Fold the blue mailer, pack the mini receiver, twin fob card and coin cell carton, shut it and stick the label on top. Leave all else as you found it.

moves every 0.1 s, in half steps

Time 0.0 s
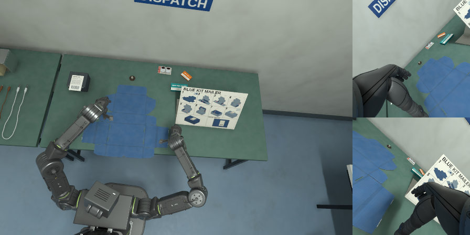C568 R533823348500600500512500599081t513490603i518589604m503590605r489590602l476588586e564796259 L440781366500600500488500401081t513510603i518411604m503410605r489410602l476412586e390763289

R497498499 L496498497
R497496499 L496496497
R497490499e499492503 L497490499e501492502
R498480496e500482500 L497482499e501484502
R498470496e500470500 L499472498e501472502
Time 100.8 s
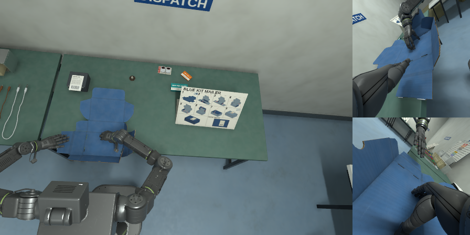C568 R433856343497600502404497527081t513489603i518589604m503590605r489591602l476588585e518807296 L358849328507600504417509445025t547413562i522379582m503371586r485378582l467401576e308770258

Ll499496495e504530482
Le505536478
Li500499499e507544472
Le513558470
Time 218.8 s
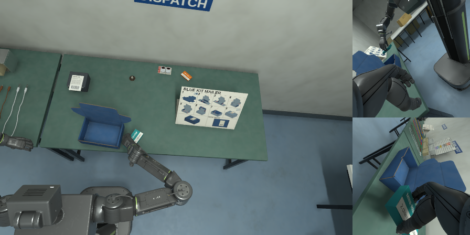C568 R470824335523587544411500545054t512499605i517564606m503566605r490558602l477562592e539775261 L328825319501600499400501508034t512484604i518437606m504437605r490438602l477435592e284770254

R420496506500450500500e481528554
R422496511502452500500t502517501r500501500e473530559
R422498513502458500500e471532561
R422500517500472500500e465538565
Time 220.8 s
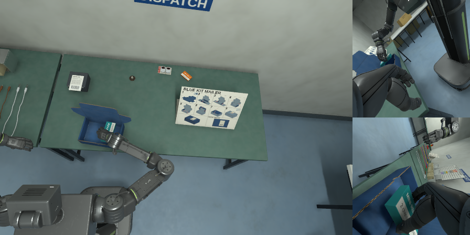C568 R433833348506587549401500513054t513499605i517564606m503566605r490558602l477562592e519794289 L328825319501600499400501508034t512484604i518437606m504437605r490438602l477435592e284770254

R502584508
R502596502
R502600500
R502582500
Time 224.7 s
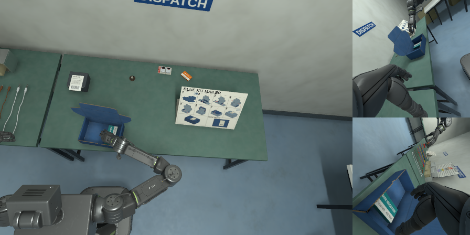C568 R443820339507588547402498518075t513495604i518583605m503583605r490584602l477581590e528786282 L308812323503600505414505450079t512507604i518416606m504415605r489414602l477415587e283756239

R605484460474538516500 L446464509504452498500
R610494476472540515500 L446464509504452498500
R616502486470540515500 L446464509504452498500
R618506492472540515500 L444462509504452498500
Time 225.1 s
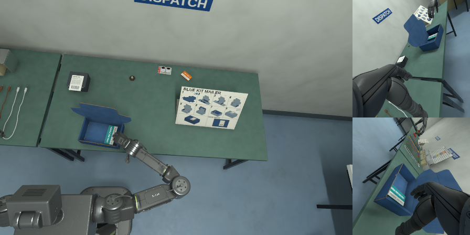C568 R462819333507595529409494542075t513495604i518583605m503583605r490584602l477581590e537777267 L298805325503600508433508426079t512507604i518416606m504415605r489414602l477415587e284752234

R618508494472540515500 L444462509504452498500
R618508494472540515500 L444464509504452498500
R618506494472540517500 L444464507506452498500
R618506494474540518500 L446464509506452500500
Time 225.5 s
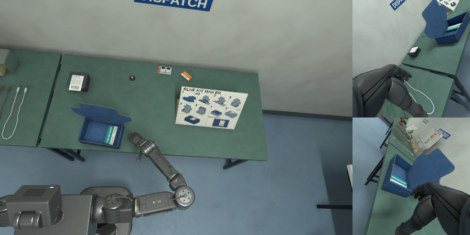C568 R481820332502599512421494562075t513495604i518583605m503583605r490584602l477581590e541767255 L288800327502599511455510411079t512507604i518416606m504415605r489414602l477415587e285749230

R612506494476538516500 L446462509506452498500
R582504496482528510500 L446462509504452498500
R546502497 L444462509504452498500
L444464509504450498500
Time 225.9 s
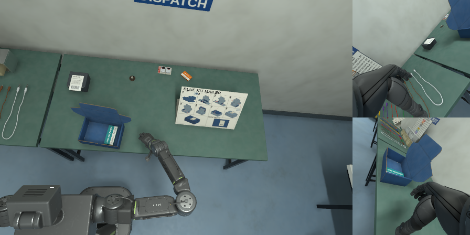C568 R493821331497600503432496573075t513495604i518583605m503583605r490584602l477581590e542761249 L279794328500599513481513403079t512507604i518416606m504415605r489414602l477415587e286744229

R506500498 L444464509504450498500
L446464507504452498500
L446462507504452500500
L444462507504452500500
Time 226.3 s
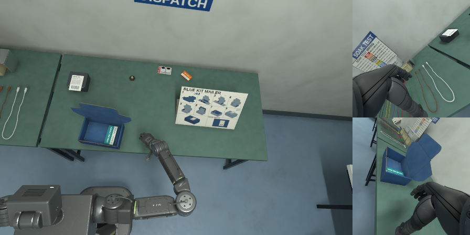C568 R493821331498600503432497573075t513495604i518583605m503583605r490584602l477581590e542761249 L271789330497599514505514401079t512507604i518416606m504415605r489414602l477415587e288739229

L446462509506452500500
L446464509506452498500
L448464509506454498500
L462474505504466498500
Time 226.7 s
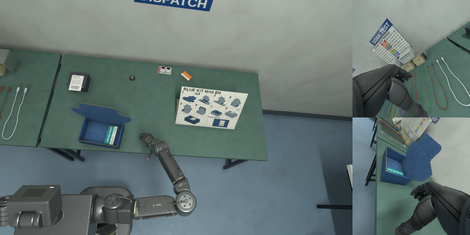C568 R493821331498600503432497573075t513495604i518583605m503583605r490584602l477581590e542761249 L262783332495599515531516406079t512507604i518416606m504415605r489414602l477415587e290733232

hold
hold
L498496498
hold
hold
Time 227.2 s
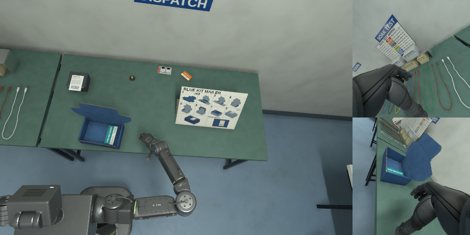C568 R493821331498600503432497573075t513495604i518583605m503583605r490584602l477581590e542761249 L259781332494599516539517409079t512507604i518416606m504415605r489414602l477415587e291731233

hold
hold
B503497496
B508493490
B514488482
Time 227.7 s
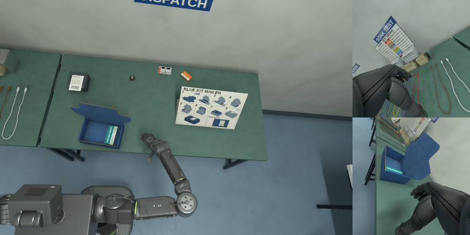C568 R496820331498600503433497574075t513495604i518583605m503583605r490584602l477581590e544761249 L261782335494598516538517409079t512507604i518416606m504415605r489414602l477415587e292731236

B519482474
B525476467
B529472461
B534468455
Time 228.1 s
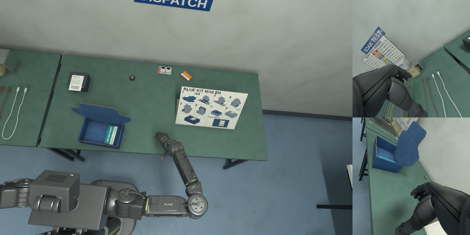C568 R519821334498600503442497581075t513495604i518583605m503583605r490584602l477581590e555761247 L286781364496599517527517405079t512507604i518416606m504415605r489414602l477415587e303731258

B538464449
B541460444
B544456440
L505496497500500502500 B547453436
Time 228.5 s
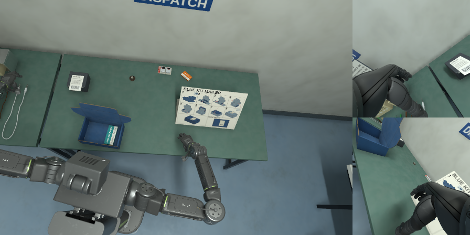C568 R554821332499600503456497590075t513495604i518583605m503583605r490584602l477581590e573761240 L330782402499599517510517402079t512507604i518416606m504415605r489414602l477415587e327731292

B548451433
B549450431
B551449430
B551449430
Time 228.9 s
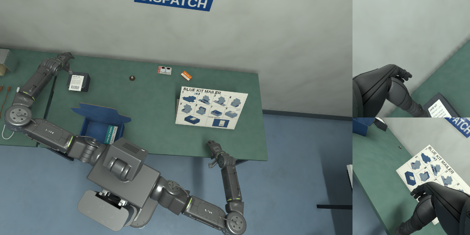C568 R595821322499600503476497597075t513495604i518583605m503583605r490584602l477581590e595761228 L391782436502599517490517402079t512507604i518416606m504415605r489414602l477415587e365731329

B550449431
B549450432
B548452434
B546454437
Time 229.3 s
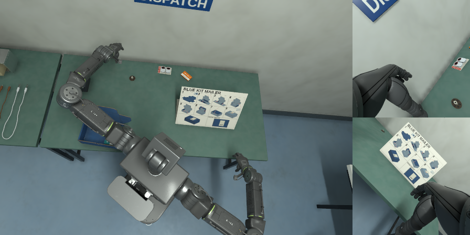C568 R633821303500600503496497600075t513495604i518583605m503583605r490584602l477581590e613761211 L456781457505599516470517406079t512507604i518416606m504415605r489414602l477415587e409731358

B543457441
B540461445
B537465450
B533469456
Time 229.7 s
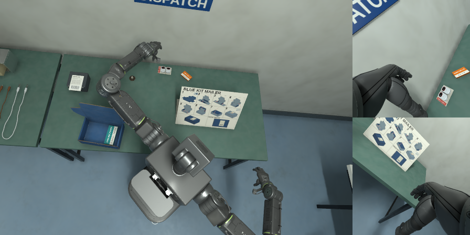C568 R656821286500600503510497599075t513495604i518583605m503583605r490584602l477581590e626761195 L503781463507599516457517411079t512507604i518416606m504415605r489414602l477415587e449731374

B528473463
B523478469
B518483476
B512489484
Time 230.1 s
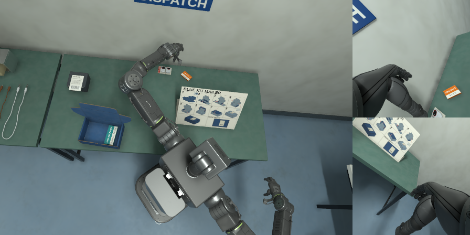C568 R672821271501600504521496598075t513495604i518583605m503583605r490584602l477581590e632761185 L538781463509598515448517416079t512507604i518416606m504415605r489414602l477415587e473730380

B506494492
hold
hold
hold
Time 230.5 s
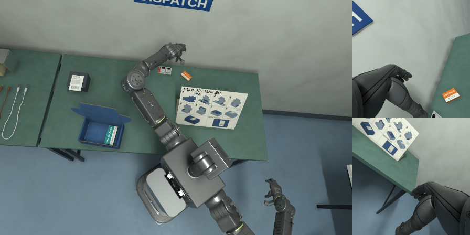C568 R672821270501600503521497598075t513495604i518583605m503583605r490584602l477581590e633761184 L540781463509598515447517417079t512507604i518416606m504415605r489414602l477415587e476731381

hold
hold
hold
hold
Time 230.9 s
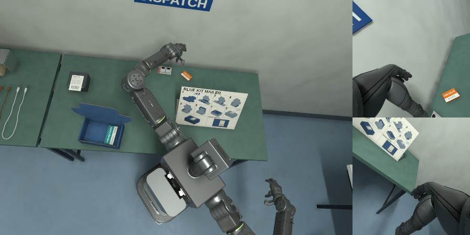C568 R673821270501600503521497598075t513495604i518583605m503583605r490584602l477581589e633761184 L540781464509599515447517417079t512507604i518416606m504415605r489414602l477415587e476731381

hold
hold
hold
hold
L476528520497490500500
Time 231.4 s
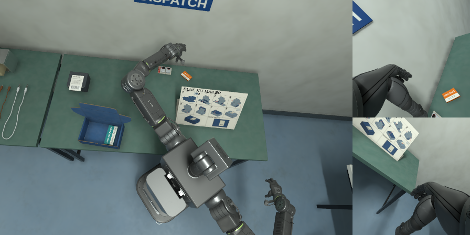C568 R673821270501600503521497598075t513495604i518583605m503583605r490584602l477581590e633761184 L540781464509598515448517417079t512507604i518416606m504415605r489414602l477415587e476731381

L454558540493478503500
L435584559490470503500
L432596564489466505500
L434604564489466505500
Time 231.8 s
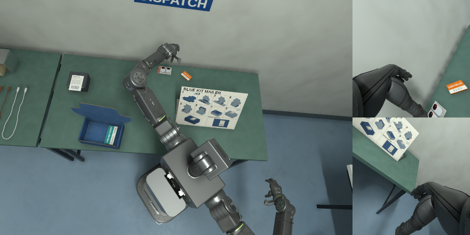C568 R673821270501600503521497598075t513495604i518583605m503583605r490584602l477581590e633761184 L532793471506599511459513410079t512507604i518416606m504415605r489414602l477415587e478735385

L442608559489466505500
L454616553489466505500
L467622545489466505500
L478630538489466505500
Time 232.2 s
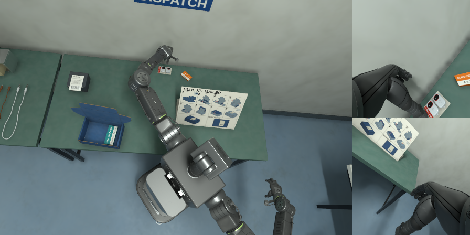C568 R673821270501600503521497598075t513495604i518583605m503583605r490584602l477581590e633761184 L524813481502600504478504403079t512507604i518416606m504415605r489414602l477415587e482748393

L481632533491466506500
L485628521493474503500
L489622509e524640500
L494614501499492502500
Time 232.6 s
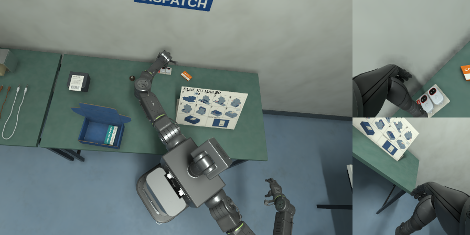C568 R673821271501600503521497598075t513495604i518583605m503583605r490584602l477581590e633761184 L522834485501600499491500400079t512507604i518416606m504415605r489414602l477415587e486773396

L498604496
L501574496
hold
hold
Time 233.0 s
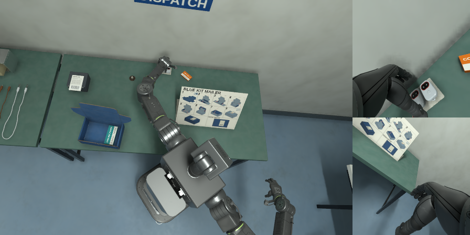C568 R673821271501600503521497598075t513495604i518583605m503583605r490584602l477581590e633761184 L522845485500600499492499400079t512507604i518416606m504415605r489414602l477415587e489784395

hold
L500500497
hold
L501512498
L501534498
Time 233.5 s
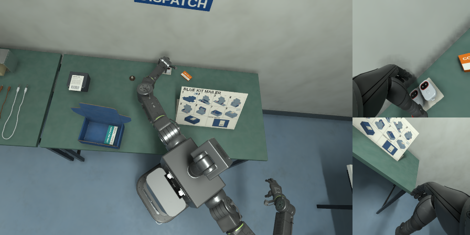C568 R673821270501600503521497598075t513495604i518583605m503583605r490584602l477581590e633761184 L522846485500600500492500400079t512507604i518416606m504415605r489414602l477415587e489785395

L502550497t500498501i500499500r500502500l500501501
L501554496t500493502i499500500m500502500
L500544497t500498500i500499499
L500526497t500497501m500501500
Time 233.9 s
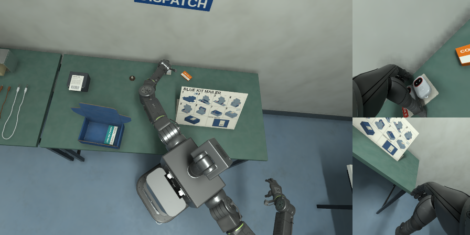C568 R673821271501600503521497598075t513495604i518583605m503583605r490584602l477581590e633761184 L523854484500600500492500400075t512503605i517416606m504416605r489416602l477416588e492790394

Lt500492501i500503501m500502500
Lt501484502i500506501m500504500
Lt500501499i500499499m500505500r500505500l500502501
Lt500505498m500505500
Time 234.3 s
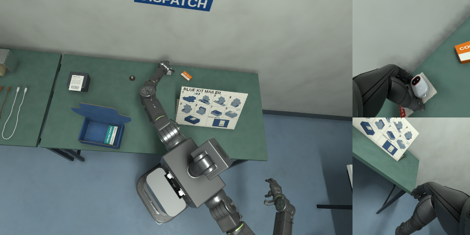C568 R673821270501600503521497598075t513495604i518583605m503583605r490584602l477581590e633761184 L523856484500600500492500400060t513493607i517421607m504420605r490417602l477417588e493791394

Lt500507498i500498498m500505500r500505500
Lt500501499i500502499m500505500r500505500l500502501
Lt500497500i500504500m500505500r500505500l500502501
Li500505500m500505500r500505500l500503501
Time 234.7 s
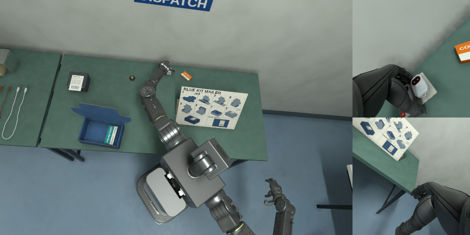C568 R673821270501600503521497598075t513495604i518583605m503583605r490584602l477581590e633761184 L523856484500600500492500400063t513499605i518421605m504426605r490424602l477419589e493791394

Lt500496500i500506500m500505500r500505500l500504502
Lm500505500r500505500
Lt500497500i500505500m500505500r500505500l500506501
Lt500497500i500505500m500505500r500505500l500507501
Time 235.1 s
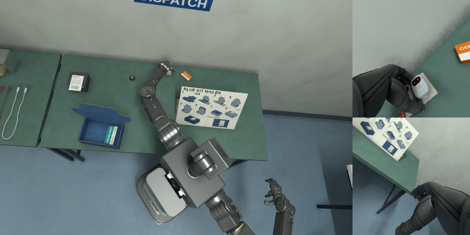C568 R673821270501600503521497598075t513495604i518583605m503583605r490584602l477581590e633761184 L523856484500600500492500400053t513495605i517427605m504432605r490430602l477424591e493791394

Lt500497500i500505500m500505500r500505500l500506500
Lt500497500i500505500m500505500r500505500l500505500
Lt500497500i500505500m500505500r500505500l500505500
Lt500497500i500505500m500505500r500505500l499506500
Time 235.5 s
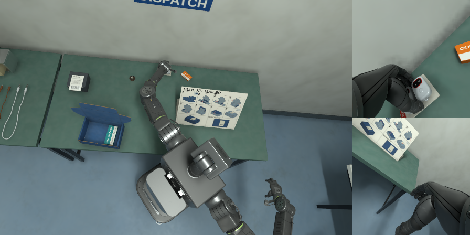C568 R673821270501600503521497598075t513495604i518583605m503583605r490584602l477581590e633761184 L523856484500600500492500400044t513492605i517433605m504438605r490435602l477432592e493791394

Lt500497500i500505500m500505500r500505500l499505500
Lt500496500i500505500m500505500r500505500l500505500
Lt500501500i500505500m499500500r500505500l500506500
Li500505500r500500499l500506500
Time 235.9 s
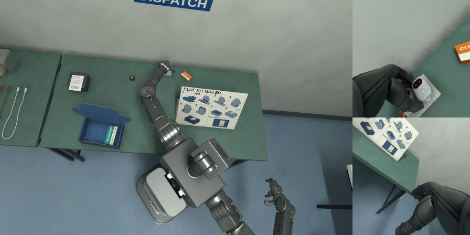C568 R673821270501600503521497598075t513495604i518583605m503583605r490584602l477581590e633761184 L523856484500600500492500400038t513491605i517439605m504442606r490440602l477439592e493791394

Lt500495499i500501499m500502499r500501500l500505500
Lt500486498i500503499m500505499r500501500
Lt501483498i500504499r500501500
Lt500486498i500506499m500504499r500502500
